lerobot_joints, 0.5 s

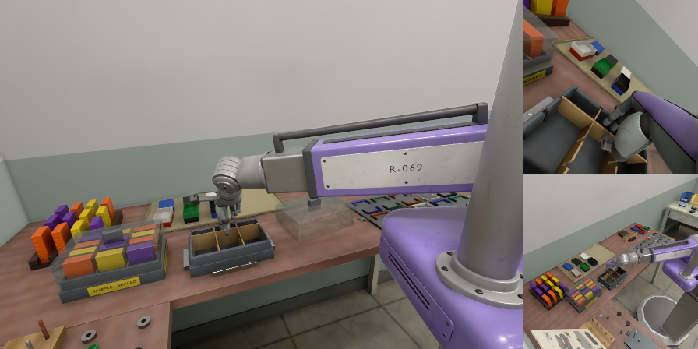R joints -68 81 68 -33 -61 62, 352 550 60, 0 -1 -100, 96 29 -1, 13, tips 15 34 122, 24 62 123, 6 62 122, -8 29 74, -18 32 67. Torso joints 697. Base. Camera -283 418 441, 95 2 -33, 1 -100 -5
{"j1.pos": -68.3, "j2.pos": 81.0, "j3.pos": 68.0, "j4.pos": -32.6, "j5.pos": -60.6, "j6.pos": 62.1, "grip.pos": 14, "thumb_x.pos": 14.9, "thumb_y.pos": 33.6, "thumb_z.pos": 121.6, "index_x.pos": 23.8, "index_y.pos": 61.8, "index_z.pos": 122.5, "middle_x.pos": 6.4, "middle_y.pos": 62.1, "middle_z.pos": 122.5, "ring_x.pos": -8.0, "ring_y.pos": 29.2, "ring_z.pos": 74.4, "little_x.pos": -18.2, "little_y.pos": 32.0, "little_z.pos": 66.5, "t1.pos": 697.3, "forward.pos": 0.0, "left.pos": 0.0, "turn_left.pos": 0.0}

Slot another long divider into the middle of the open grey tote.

{"j1.pos": -60.1, "j2.pos": 85.4, "j3.pos": 38.4, "j4.pos": -28.5, "j5.pos": -60.6, "j6.pos": 52.0, "grip.pos": 14, "thumb_x.pos": 15.0, "thumb_y.pos": 33.0, "thumb_z.pos": 121.7, "index_x.pos": 23.7, "index_y.pos": 62.0, "index_z.pos": 123.2, "middle_x.pos": 6.4, "middle_y.pos": 62.1, "middle_z.pos": 123.5, "ring_x.pos": -8.9, "ring_y.pos": 31.4, "ring_z.pos": 78.3, "little_x.pos": -18.2, "little_y.pos": 32.2, "little_z.pos": 71.0, "t1.pos": 697.3, "forward.pos": 0.0, "left.pos": 0.0, "turn_left.pos": 0.0}
